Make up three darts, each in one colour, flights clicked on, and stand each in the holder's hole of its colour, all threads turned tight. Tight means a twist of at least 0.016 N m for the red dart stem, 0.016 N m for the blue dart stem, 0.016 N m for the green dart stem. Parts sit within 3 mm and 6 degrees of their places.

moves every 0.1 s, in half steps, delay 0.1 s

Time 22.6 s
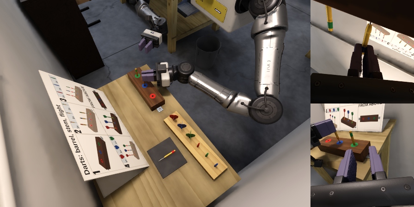C560 R472655416451500413413500549026e463659531 L474650370400500495505500400007e586648324

L500512500
L500512500
L501510498
L501508498
hold
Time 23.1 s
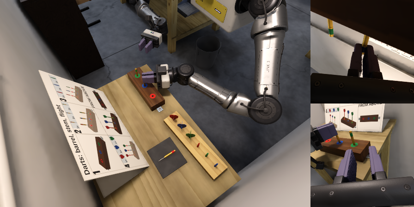C560 R472655416451500413413500549026e463659531 L474653370400500495505500400007e587650325

hold
L500500500500500500517
hold
hold
hold
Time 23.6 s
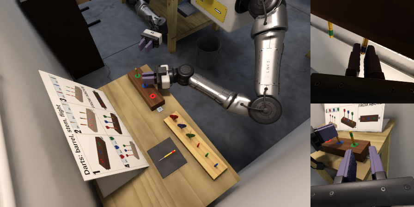C560 R472655416451500413413500549026e463659531 L474654370400500495505500400016e587650325

hold
hold
L500498500
L509482498496504499500
L520462497492510500500
L522458488482522497500
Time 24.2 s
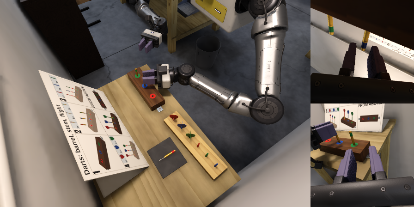C560 R472655416451500413413500549026e463659531 L475651370400500497503498400024e587649324

L519466476470536495500
L514474467462544495500e538406463
L509484461460544495500e527410470
L508490457457542496500e523426479
L509496455457542496500
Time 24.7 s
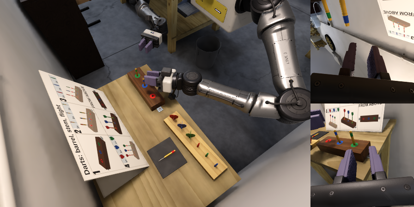C560 R472655416451500413413500549026e463658531 L479644363404507526473472408024e596628316

L512500451456540495500
L514504452453538497500
L516506453453536497500
L516508451453536497500
L517512449451536496500
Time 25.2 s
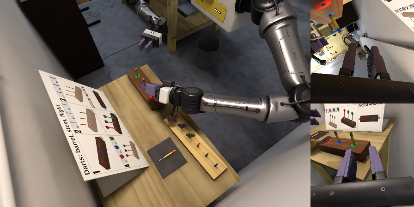C560 R472655416451500413413500549026e463659531 L483644349421530553441438448024e600621314

L517516449452534494500
L519520449450534492500
L521522448450534492500
L522524444453534490500
L523526442451534488500
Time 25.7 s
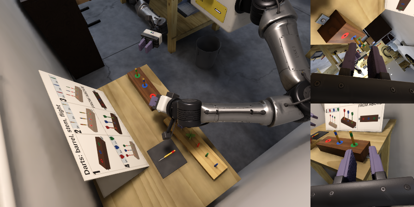C560 R472655416451500413413500549026e463659531 L488649335442560555429430501024e597617313

L524528440451534488500
L524528438452534486500
L527530437453532482500
L530530434454532480500
L532528434456534479500
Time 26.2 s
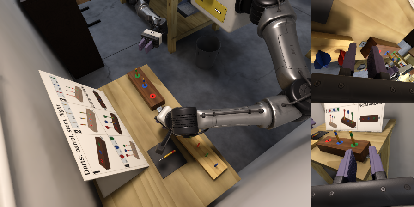C560 R472655416451500413413500549026e463659531 L496657318467587536429452552024e592614313

L534528433457534477500
L534528435457532475500e482484499
L532528439462528474500
L526526453471522479500
L517526470479514486500
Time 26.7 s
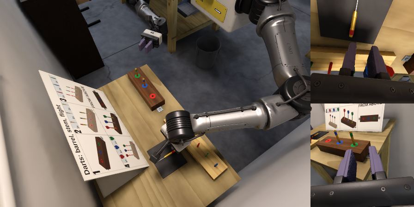C560 R472655416451500413413500549026e463659531 L505664300495600507443492582024e587611313

L509518484490508493500
L504508495
hold
hold
L501522502
L502540501498500499500
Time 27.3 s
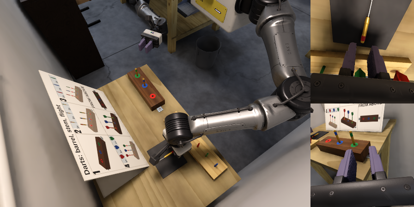C560 R472655416451500413413500549026e463659531 L506667297500600500447500585024e586612313

L502544501
L499534502
L498520499
hold
hold
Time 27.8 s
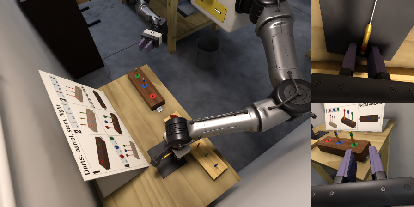C560 R472655416451500413413500549026e463658531 L507676297500600499447501585024e585615313

L500504500500500500476
hold
hold
hold
hold
hold
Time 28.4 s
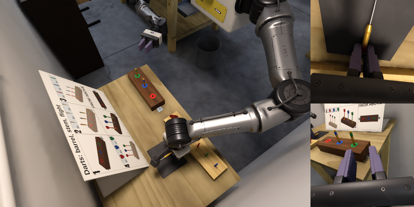C560 R472655416451500413413500549026e463659531 L506676297500600500447500585008e585615313

hold
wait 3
L486488511504492507500
L471474523512484516500
L452464536521476523500
L441464545530468527500
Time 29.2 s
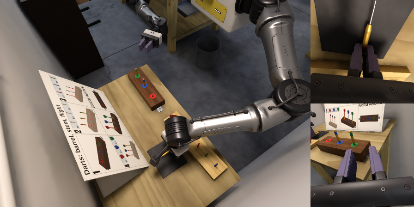C560 R473655416451500413413500549026e463659531 L503673300494600504443494582007e585615313

L442466550535464529500e502500501
L446466551537462530500
L453464549538462528500
L458466546540464526500
L464466544543464525500
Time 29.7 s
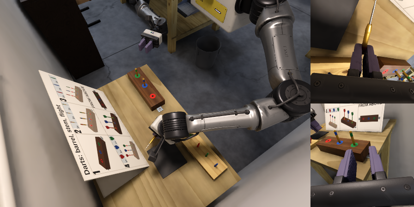C560 R472655416451500413413500549026e463659531 L489664313465590527427456551007e585616313

L470464545543466523500
L475466543544466521500
L481468543546468520500
L488468542547468518500
L492468543547468518500
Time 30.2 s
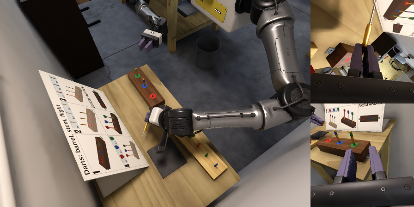C560 R472655416451500413413500549026e463659531 L481655325437565543429429503007e591621314

L495470544547468518500e532510503
L499474546547470518500e534510504
L501476546547470518500e532512505
L503476549549470516500
L505478547550468514500
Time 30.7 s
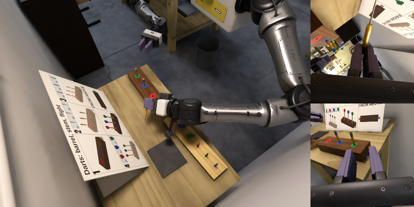C560 R472655416451500413413500549026e463658531 L480647337416533543448430452007e600624315

L506482545548468514500
L505484541547468511500
L505488539547468510500
L507492533548468508500
L508498529548468506500
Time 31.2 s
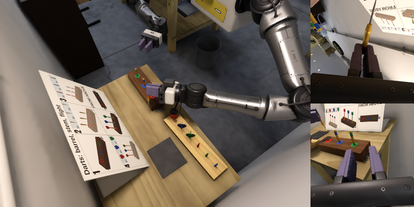C560 R472655416451500413413500549026e463658531 L481643348404509526473453416007e603626316

L507504525547468503500
L507508521543470502500
L505512512531478501500
L502514507519484499500
L501510502510492501500
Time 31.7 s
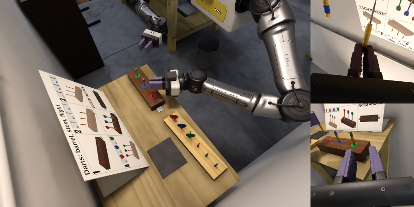C560 R472655416451500413413500549026e463658531 L483644355400500498502495400007e601633318

hold
hold
hold
L498502499
L500506500
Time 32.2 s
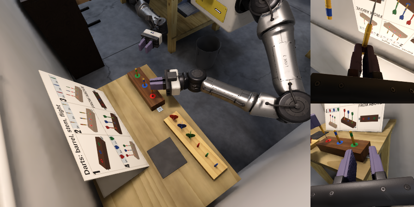C560 R472655416451500413413500549026e463658531 L483645355400500494506500400007e600635318

L500510500
L500512500
L500512500
L500512500
L500512500
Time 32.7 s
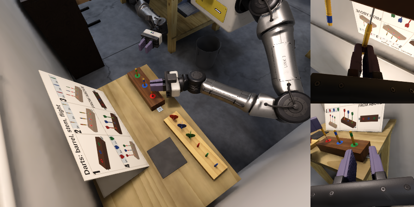C560 R472655416451500413413500549026e463658531 L483648355400500494506500400007e600636319

L500510500
L500510500
L500512500
L500512500
L500510500
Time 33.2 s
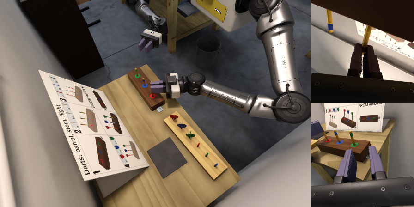C560 R472655416451500413413500549026e463658531 L483651355400500494506500400007e600638319

L500510500
L500512500
L500510500
hold
hold
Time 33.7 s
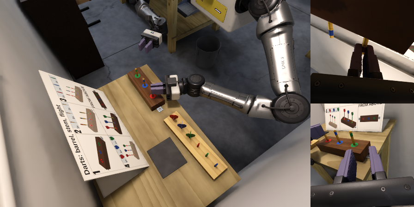C560 R472655416451500413413500549026e463658531 L483654355400499494506500400007e601640320

L500500500500500500515
hold
hold
hold
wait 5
L500496500
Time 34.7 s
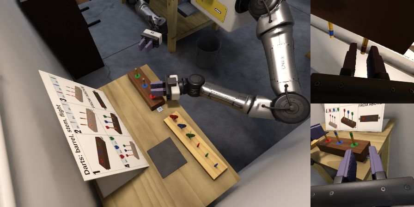C560 R472655416451500413413500549026e463658531 L483654355400499494506500400022e601640320

Re504496501 L500492500e500494500
Re505492504 L500488500e502488501
R500502500e507490504 L500484500e500484500
Re507488504 L500480500e500480500
Re509484505 L500476500e500476500
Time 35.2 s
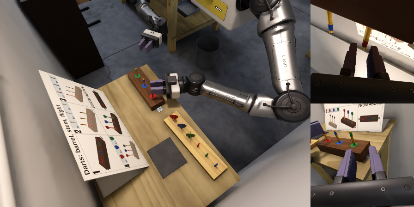C560 R472655416451500413413500549026e464657532 L483651355400499494506500400022e601638320

Re512482503 L500472500e500472500
Re512482503 L500470500e500470500
Re513480504 L500468500e500468500
Re513476504 L500464500e500464500
Re513474504 L500462500e500462500
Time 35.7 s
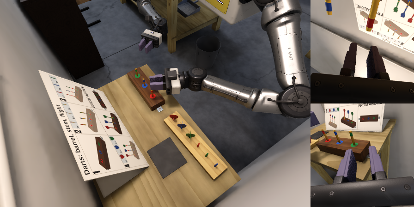C560 R472655416451500413413500549026e466652533 L483642355400499494506500400022e601630320

Re514474502 L498460499e500460500
Re514472502 L500458500e500458500
Re514472502 L500456500e500458500
Re514474502 L500456500e500458500
Re515474500 L500454500e501458498
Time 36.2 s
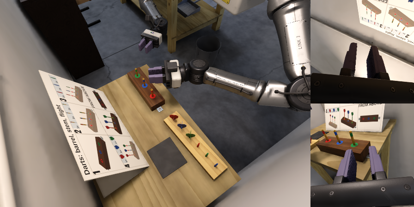C560 R472655416451500413413500549026e470645533 L483631355400499494506500400022e601619320

Re513472500 L500454500e501456498
Re513472498 L500456500e500456500
Re513472498 L500458500e500458500
Re511472497 L500460500e500460500
Re512472495 L500462500e500462500
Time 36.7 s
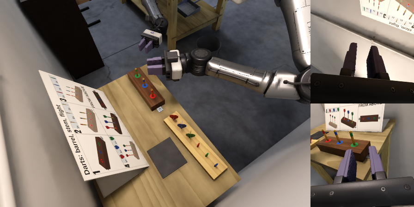C560 R472655416451500413413500549026e474637533 L483618355400499494506500400022e601607320

Re512472495 L500462500e500462500
Re512472495 L500462500e500462500
Re510472493 L500464500e499462502
Re510470493 L500468500e501464502
R500500500e510472493 L500472500e501468502
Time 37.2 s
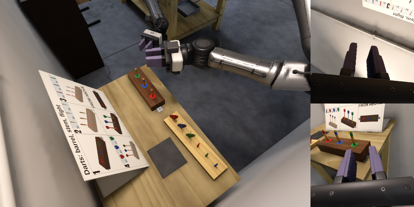C560 R472655416451500413413500549026e477630532 L483609355400499494506500400022e601596320

Re508478494 L500474500e499472502
Re506482495 L500478500e500476500
R500498500 L500482500e500482500
L500486500e500486500
L500490500e500490500
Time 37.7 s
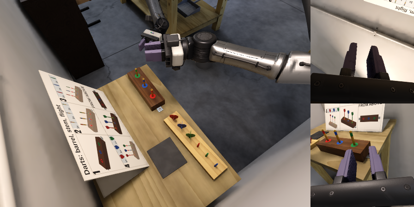C560 R472655416451500413413500549026e479624530 L483602355400499494506500400022e601589320

L500492500
hold
hold
hold
R495502480500502500500 L497516489493510494500
R492506456500506500500 L496536478486520490500
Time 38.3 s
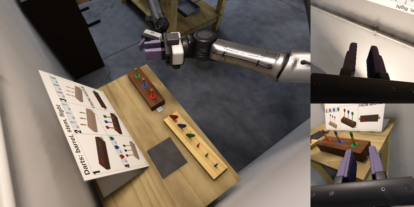C560 R473655416451500413413500549026e479623530 L483601355400499494506500400022e601588320

R492510427500508500500 L500554458481530480500
R490514414500510500500 L507570448479536471500
R485514408500512500500 L517576434480536463500
R485514415500512500500 L527576429481534457500
R483510430 L537566423482530453500
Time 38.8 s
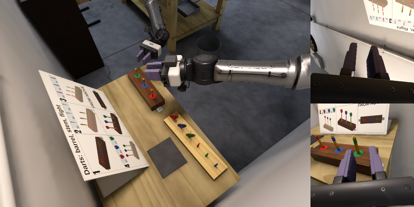C560 R469658397444499417417500556026e483629511 L484617344404522519477485404022e604582318

R480506446501504498500 L546560422483528451500
R478502462e496492457 L554554422480526453500
R483502472 L562554424477524452500
R489500486 L567552426474524453500
R497500497 L571552429472524454500
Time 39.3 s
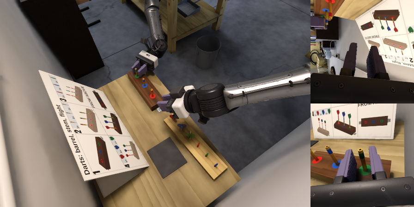C560 R464660383441500420420500559026e485629496 L497633323431564533447486417022e603568314

L576552432470522454500
L576550431467520455500
L578550431467520457500
L580550434467522457500
L577548437468520459500
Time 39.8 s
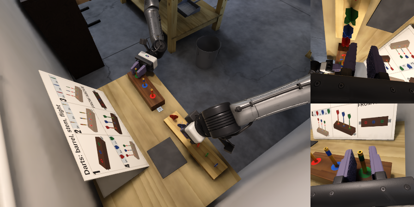C560 R464660383441500419419500559026e485629495 L518647303470593520427491433022e601565314

L569542443471518464500
L549536460479514473500
L527528479486510483500
L510518493
hold
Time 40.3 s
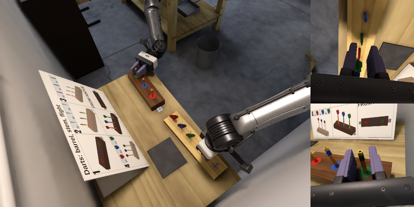C560 R464660383441500419419500559026e485629495 L534657290500600501416500445022e598566314

hold
hold
hold
hold
L499520502
L499540504e480514503
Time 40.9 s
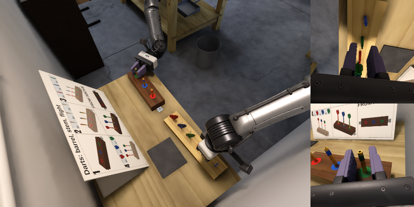C560 R464660383441500419419500559026e485629495 L534658290500600500416500446022e598567314

L497546503e476516503
L498536499
L500520500
L500506500
hold
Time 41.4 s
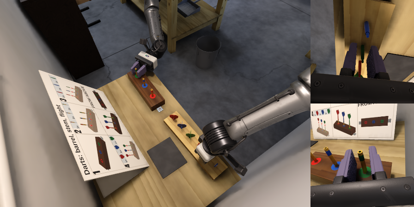C560 R464660383441500419419500559026e485628495 L534667290500600500416500446022e593571314

L500500500500500500478
hold
hold
hold
hold
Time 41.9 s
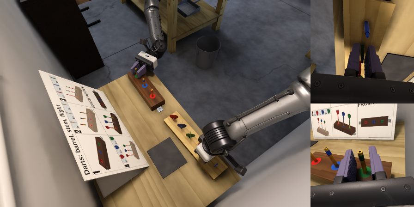C560 R464660383441500419419500559026e485628495 L534667290500600500416500446009e593571314

hold
hold
hold
L500482500
L499462502
L490442512
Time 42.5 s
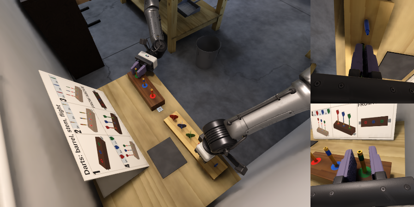C560 R464660383441500419419500559026e485628495 L534666290500600500416500446005e594570314

L480430527
L463434550
L451448567
L444464579e474486497
L441474583e457492498
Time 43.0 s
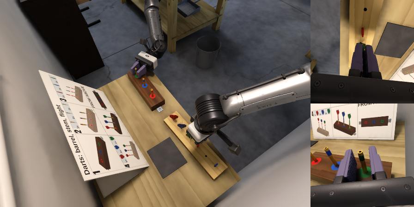C560 R464660383441500419419500559026e485628495 L525649302500600500416500446005e597564313

L439482582e452500501
L438488584e445504503
L440492585e444506505
L440492585e435508508
L438494586502500501500e432508512
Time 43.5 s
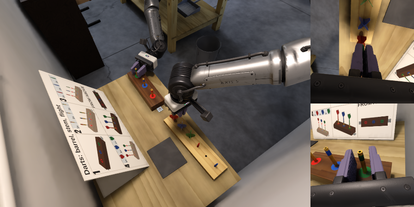C560 R464660383441500419419500559026e485629495 L510645323500600500416500446005e583564313

L438494586e429508515
L438494584
L438494584
L438494584
L440494585e422504532
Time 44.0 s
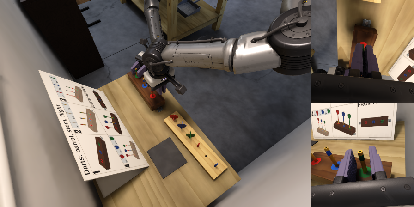C560 R464660383441500419419500559026e485629495 L492643348500600500416500446005e564566318

L440494585
L438492584
L439496587
L440498585
L444506578e430510555
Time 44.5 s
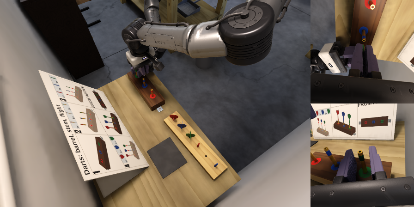C560 R464660383441500419419500559026e485629495 L475642372500600500416500446005e543569329

L451514567
L466522546
L482526526
L493516508
hold
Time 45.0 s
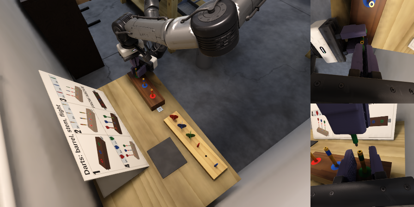C560 R464660383441500419419500559026e485629495 L466646385500600500416500446005e529573341

hold
hold
L500508500
R500500500500500500474 L499514502
L499514502
L500510500
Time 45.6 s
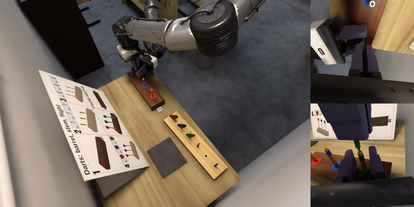C560 R464660383441500419419500559026e485629495 L466648385500600500416500446005e529575342

hold
hold
hold
hold
hold
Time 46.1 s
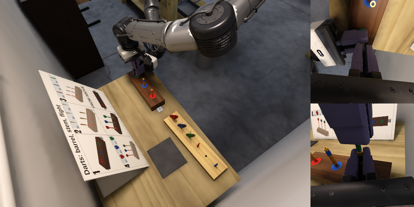C560 R464660383441500419419500559007e485629495 L465649385500600500416500446005e529575342

hold
L500504500499550502500
L500504500499600502500e494486500
L500504500500618500500
L500504500500620500500
L500504500499620502500e493486502
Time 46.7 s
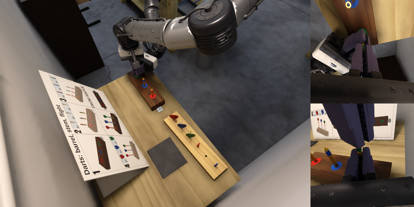C560 R464660383441500420420501559007e485629495 L465649385500600500400500501005e528573342

L500504500499620502500
L500504500498620499500
L500504500498620499500e493488504
L500504500499620502500
L498504499499620502500
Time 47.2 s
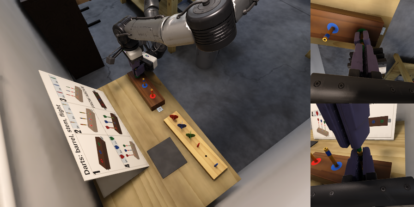C560 R464660383441500420420501559007e485629495 L466649385500600500447500585005e527570342

L498504499500622500500e493490504
L498504499500622500500
L499504502499620502500
L499504502499620502500e495490503
L499504502500620500500
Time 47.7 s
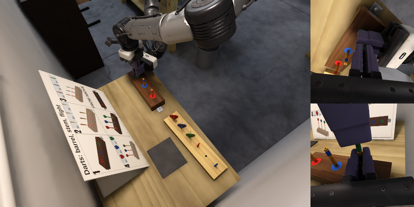C560 R464660383441500420420501559007e485629496 L466649385500600500563500578005e526568343

L499504502500620500500
R500500500501500502500 L499504502500620500500e494492505
L499504502500622500500
L499504502500622500500
L499504502499620502500e498492501
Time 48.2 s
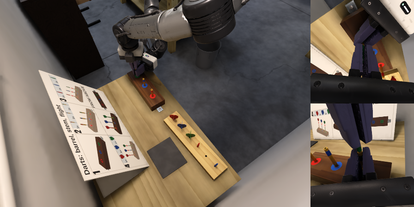C560 R464660383441500420420500559007e485629495 L465649385500600500597500477005e524565343

L501504502499620502500
L501504502500620500500
R500500500 L501504502500620500500e494494505
L500504500500622500500
L500504500500622500500
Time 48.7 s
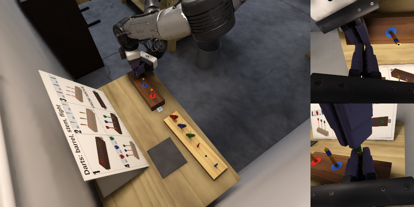C560 R464660383441500420420500559007e485629495 L465649385500600500522500403005e524563344

L500504500500612500510e500498500
L502504501500570500508
hold
L500504500500504500500
hold
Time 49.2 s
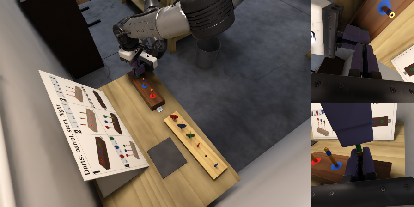C560 R464660383441500420420500559007e485629495 L465649385500600500449500414005e523563344

L500500500
L500498500500492500500
L500498500500450500500
L500500500500406500500e500502500
L500500500500386500500
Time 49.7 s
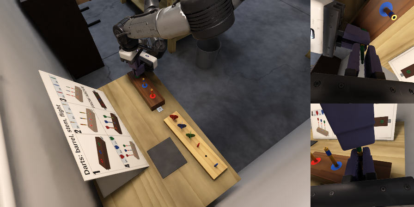C560 R464660383441500420420500559007e485629495 L465650385500600500463500407013e524563344

L500500500500382500500
L500502500500380500500e502502499
L500502500500380500500
L499500502500380500500
L502500501500382500500e502506499
